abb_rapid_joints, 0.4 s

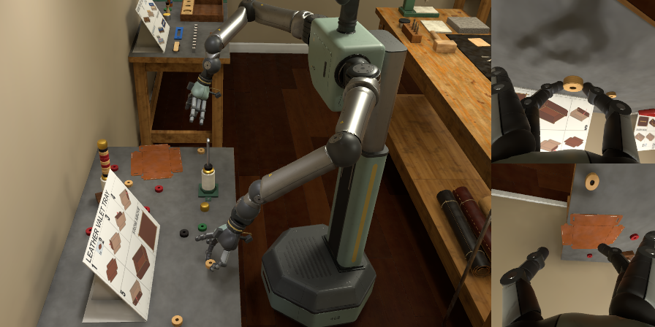R joints 92 56 -106 108 -58 -21 42, 591 -279 184, 41 4 -91, -9 100 0, 79, tips 0 -49 145, 23 102 130, 0 47 147, -23 103 129. L joints 80 63 -118 84 -25 -17 26, 622 486 61, 51 9 -85, -16 99 1, 27, tips 0 23 145, 23 -99 133, 0 -22 146, -23 -99 132. Torso joints 810. Base. Camera 798 1618 1291, -19 -79 -59, -98 21 4
T_ROB_R: MoveAbsJ [91.6,56.0,-106.0,108.1,-57.7,-21.2,42.2], vmax, fine, tool0;
T_ROB_R: g_MoveTo 79.0;
T_ROB_R: Set_thumb [0.0,-49.3,144.7];
T_ROB_R: Set_index [23.0,102.3,129.5];
T_ROB_R: Set_middle [0.0,47.4,146.6];
T_ROB_R: Set_ring [-23.0,102.7,128.9];
T_ROB_L: MoveAbsJ [80.1,63.3,-117.9,84.2,-25.3,-16.9,26.2], vmax, fine, tool0;
T_ROB_L: g_MoveTo 27.3;
T_ROB_L: Set_thumb [0.0,23.4,145.0];
T_ROB_L: Set_index [23.0,-98.5,132.9];
T_ROB_L: Set_middle [0.0,-21.6,146.3];
T_ROB_L: Set_ring [-23.0,-99.1,132.1];
Set_torso [810.4];
Set_base [0.0,0.0,0.0];

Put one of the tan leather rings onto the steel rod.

T_ROB_R: MoveAbsJ [91.6,56.0,-106.0,108.0,-57.7,-21.2,42.2], vmax, fine, tool0;
T_ROB_R: g_MoveTo 79.6;
T_ROB_R: Set_thumb [0.0,-49.4,144.8];
T_ROB_R: Set_index [23.0,101.6,130.1];
T_ROB_R: Set_middle [0.0,47.7,146.6];
T_ROB_R: Set_ring [-23.0,102.1,129.0];
T_ROB_L: MoveAbsJ [87.5,61.8,-115.9,97.8,-37.8,-26.0,37.1], vmax, fine, tool0;
T_ROB_L: g_MoveTo 12.3;
T_ROB_L: Set_thumb [0.0,11.0,140.2];
T_ROB_L: Set_index [23.0,-87.6,140.6];
T_ROB_L: Set_middle [0.0,-2.6,138.9];
T_ROB_L: Set_ring [-23.0,-88.9,139.8];
Set_base [-0.2,-0.1,0.0];
